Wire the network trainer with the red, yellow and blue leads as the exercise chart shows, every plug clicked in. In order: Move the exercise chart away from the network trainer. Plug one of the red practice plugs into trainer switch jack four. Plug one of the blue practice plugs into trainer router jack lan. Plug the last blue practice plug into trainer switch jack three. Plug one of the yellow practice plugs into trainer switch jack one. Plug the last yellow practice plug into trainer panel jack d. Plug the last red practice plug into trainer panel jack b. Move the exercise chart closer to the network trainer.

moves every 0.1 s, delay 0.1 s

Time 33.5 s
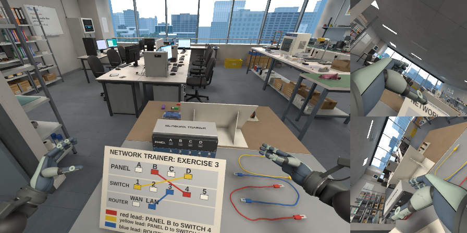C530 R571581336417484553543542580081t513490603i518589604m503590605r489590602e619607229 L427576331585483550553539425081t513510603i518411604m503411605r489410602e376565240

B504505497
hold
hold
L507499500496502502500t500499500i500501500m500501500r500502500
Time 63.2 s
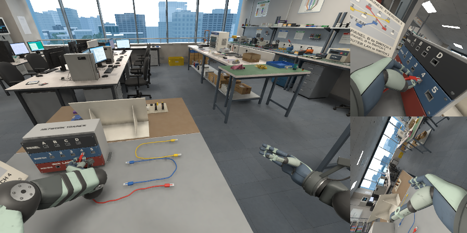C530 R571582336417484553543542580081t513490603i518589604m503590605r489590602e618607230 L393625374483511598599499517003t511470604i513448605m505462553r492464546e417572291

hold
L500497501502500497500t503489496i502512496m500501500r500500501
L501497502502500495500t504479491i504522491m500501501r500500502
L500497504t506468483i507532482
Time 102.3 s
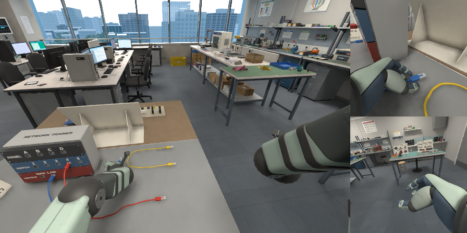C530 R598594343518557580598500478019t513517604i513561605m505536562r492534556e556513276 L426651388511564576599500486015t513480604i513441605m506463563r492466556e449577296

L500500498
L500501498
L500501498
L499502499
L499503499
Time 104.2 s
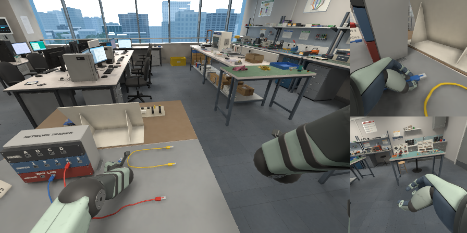C530 R598594343518557580598500478019t513517604i513561605m505536562r492534556e556513276 L426652389511564576599500486005t513474604i514449604m506463562r492466555e449578296

Lm500500497r500500498
L499498499i502509497r500500498
L499494499t501490497m500500497r500500498
L499488498i501510497r500500498
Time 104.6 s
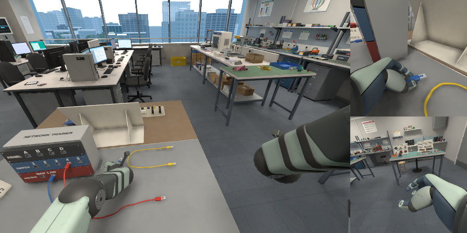C530 R598594343518557580598500478019t513517604i513561605m505536562r492534556e556513276 L426652389511564576599500486003t513472603i514450604m506463558r492466552e449578296

L500480492500498500500t501489497m500500497r500500498
L500473485500496500500i501511496r500500498
L500466476500494500500t501488497i502512496m500500498r500499498
L499463467500492500500t501487496i502513495m500500498r500499498
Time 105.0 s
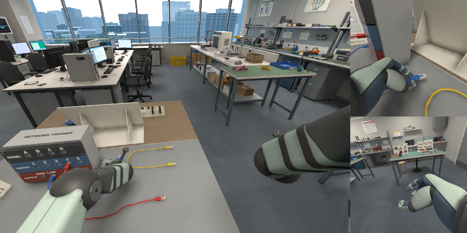C530 R598594343518557580598500478019t513517604i513561605m505536562r492534556e556513276 L426643385508564576599500489003t513472603i513450605m506463555r492466549e449569296

L494462461500491500500t502485495i503515494m500499498
L488464460499490500500t502484494r500499499
L480468461499491500500i503516493
L473473462500492500500
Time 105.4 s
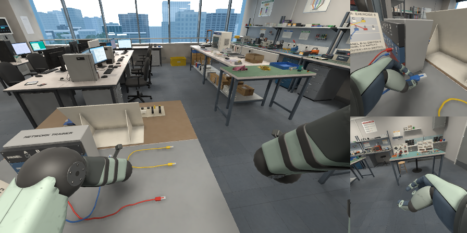C530 R598594343518557580598500478019t513517604i513561605m505536562r492534556e556513276 L422628370499564577600500502003t513471604i514450605m506462553r492465547e448550292

L468478463500493500500
L464481464500493499500
L460485465499494499500e480479485
L458489468498495500500
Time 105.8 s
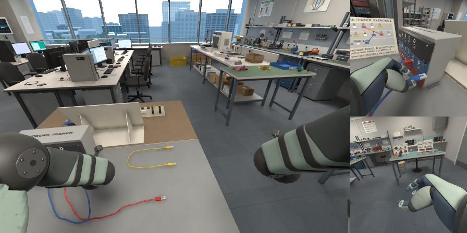C530 R598594343518557580598500478019t513517604i513561605m505536562r492534556e556513276 L408619355491564576599499512003t513471604i514451605m506462553r492464547e441537285

L456496471497496500500
L453502474495498499500
L451508479494500499500
L452511484494500499500
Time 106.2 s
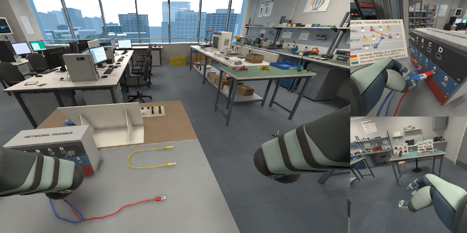C530 R598595343518557580598500478019t513517604i513561605m505536562r492534556e556513276 L389618344489568572599500516003t513471604i514451605m506462553r492464547e430531279

L463510497496500499500
L476507510
L488504516499500500500
L495502514
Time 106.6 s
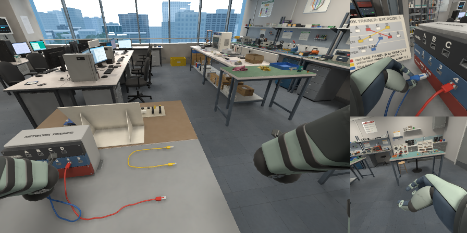C530 R599594343518557580598500478019t513517604i513561605m505536562r492534556e557513276 L376623345489572569599499516003t513471604i514451605m506462553r492464547e421534278

L500500508
L501499502
hold
hold
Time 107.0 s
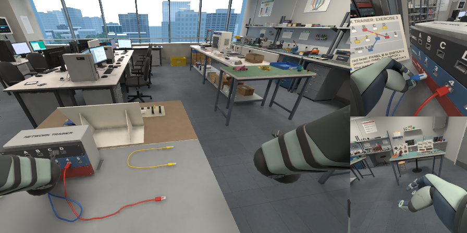C530 R598594343518557580598500478019t513517604i513561605m505536562r492534556e556513276 L375623348489572568599500516003t513471604i514451605m506462553r492464547e420537279

L500499499
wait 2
L501500500
hold
Lt503484494i502516494
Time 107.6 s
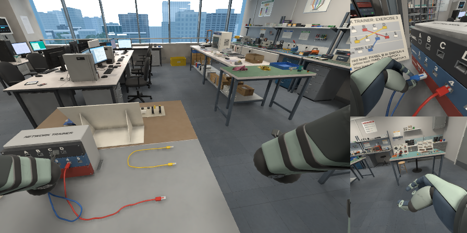C530 R598594343518557580598500478019t513517604i513561605m505536562r492534556e556513276 L375623349489572568599500516003t513471604i514451605m506462553r492464547e420537279

hold
hold
L500500503502499500500
L501501508503497499500
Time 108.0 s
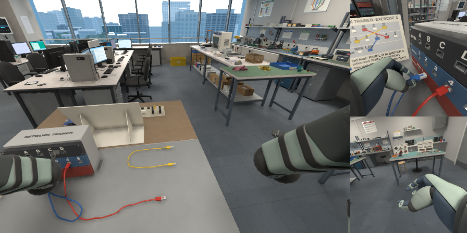C530 R598594343518557580598500478019t513517604i513561605m505536562r492534556e556513276 L375623349489572568599500516003t514471604i514450605m506462552r492464547e420537279

L501503512503496498500
L501503514503496498500
L500502512
L500500508
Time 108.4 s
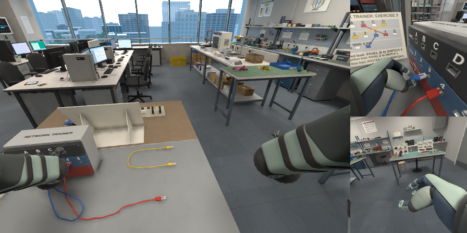C530 R598594343518557580598500478019t513517604i513561605m505536562r492534556e556513276 L375624354487569571598496521003t514471604i514450605m506462552r492464547e421540282

L499499506501500500500
L499499505
L499499506
L500499506
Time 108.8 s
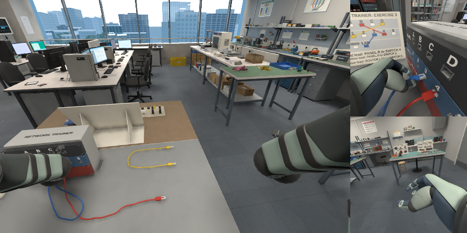C530 R598594343518557580598500478019t513517604i513561605m505536562r492534556e556513277 L375624357487569571598496521003t513471604i514450605m506462552r492464547e421543284

hold
L500500503
hold
hold
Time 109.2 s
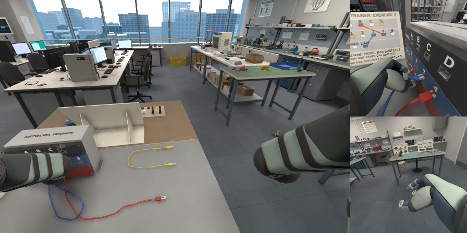C530 R598594343518557580598500478019t513517604i513561605m505536562r492534556e556513277 L374625358487569571598496521002t512471604i514450605m506462552r492464547e422543284

L501500501507501502500t504486495i502515494
L501501501515501503500t503488496i501513495
L501502501518501504500t503490497i501511496
L500501501519502505500t503491497i502510496
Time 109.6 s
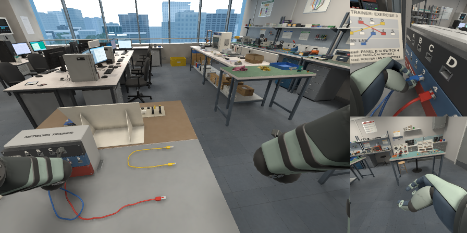C530 R598594343518557580598500478019t513517604i513561605m505536562r492534556e556513277 L374624358486559579598496520003t512471604i513450605m506462552r492464547e421544285

L500501501519502505500t503492498i502509497
L500501501519502505500
L501501501519502505500t501492498
L501501502519502505500i501508498
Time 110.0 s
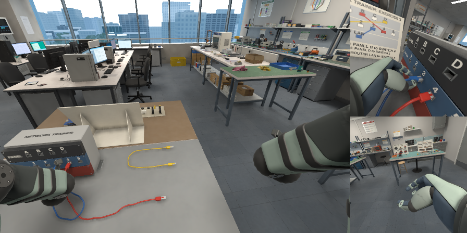C530 R598594343518557580598500478019t513517604i513561605m505536562r492534556e556513277 L374625358485536592598498517003t513472604i514450605m506462552r492464547e419550287

L501501502519501504500r500499500
L501500502518501504500t501493498
L501500502512501503500
hold
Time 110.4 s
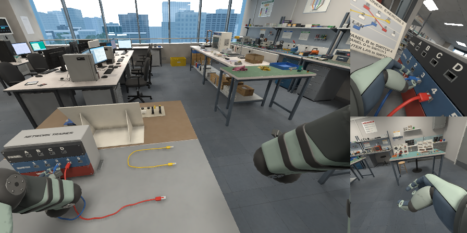C530 R598594343518557580598500478019t513517604i513561605m505536562r492534556e556513277 L375625359484514598599499516003t512471604i513449605m506462552r492464547e417561289

hold
L500497501
Lt502490497i502512496m500500501
L500497502t503479492i504522490m500501502r500501501
L500497503501501500500t505469484i506532482
L500497505t506468483i507532481m499500500
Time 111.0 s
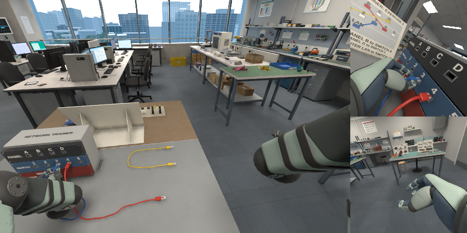C530 R598594343518557580598500478019t513517604i513561605m505536562r492534556e556513277 L375625358485510598599499515002t512471604i513450605m506462553r492464547e417563290

L501498507t506468483
L501498509501500500500m500499499
L501498511i507533481r500499500
L501498512
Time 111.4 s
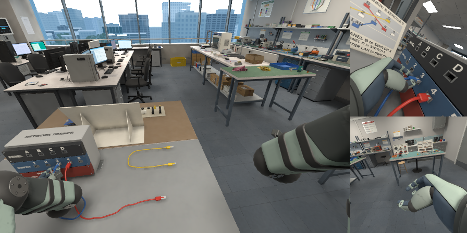C530 R598594343518557580598500478019t513517604i513561605m505536562r492534556e556513278 L374625360485510598599499515001t511470603i513450605m505462553r492464547e417563291

L501499511
hold
hold
Lt507468483i507533480
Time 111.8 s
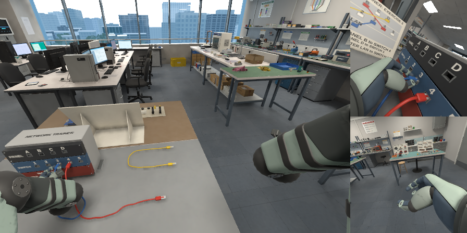C530 R598594344518557580598500478019t513517604i513561605m505536562r492534556e556513278 L374625362485510598599499516001t510470603i513450605m506462553r492463547e417564291

hold
hold
L501498504
L501498501
L501499499e503499501
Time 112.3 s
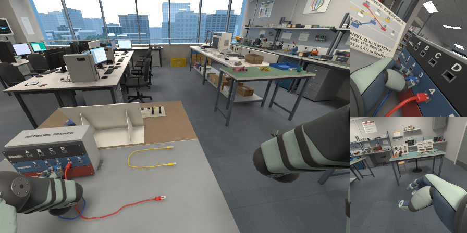C530 R598594344518557580598500478019t513517604i513561605m505536562r492534556e556513278 L374625361485510598599499516001t510470603i513450605m506462553r492463547e417563291

L501498497
L502498497
hold
hold
